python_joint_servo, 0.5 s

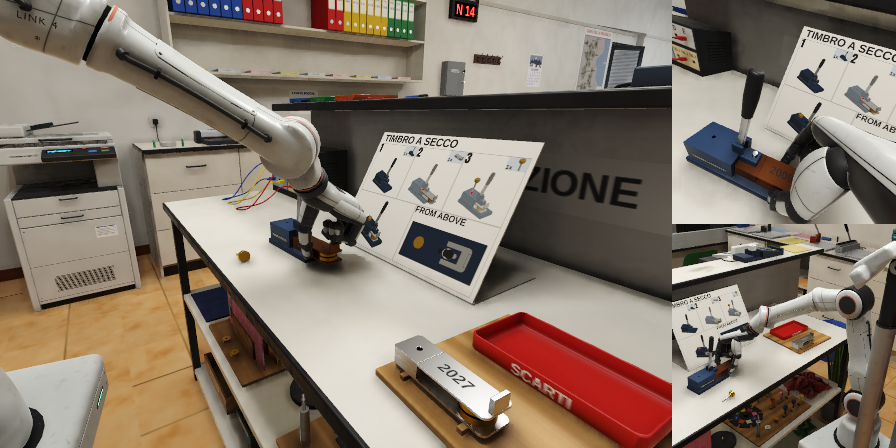R joints -12 9 112 34 33 -39, 615 236 32, -10 33 -94, 96 28 0, 25, tips 21 34 176, 21 100 178, 9 61 96, -14 58 86, -30 58 77. Torso joints 294. Base. Camera 363 -492 323, 35 89 -29, 93 -37 -1
arm.servo_j([-0.203, 0.158, 1.951, 0.599, 0.577, -0.684])
arm.gripper.move(0.025)
arm.move_thumb(0.021, 0.034, 0.176)
arm.move_index(0.021, 0.100, 0.178)
arm.move_middle(0.009, 0.061, 0.096)
arm.move_ring(-0.014, 0.058, 0.086)
arm.move_little(-0.030, 0.058, 0.077)
torso.move(0.294)
base.move(0.000, 0.000, 0.000)

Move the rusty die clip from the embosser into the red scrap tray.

arm.servo_j([-0.157, 0.163, 1.944, 0.611, 0.605, -0.736])
arm.gripper.move(0.000)
arm.move_thumb(0.024, 0.059, 0.170)
arm.move_index(0.024, 0.075, 0.171)
arm.move_middle(0.009, 0.063, 0.090)
arm.move_ring(-0.015, 0.060, 0.080)
arm.move_little(-0.030, 0.059, 0.073)
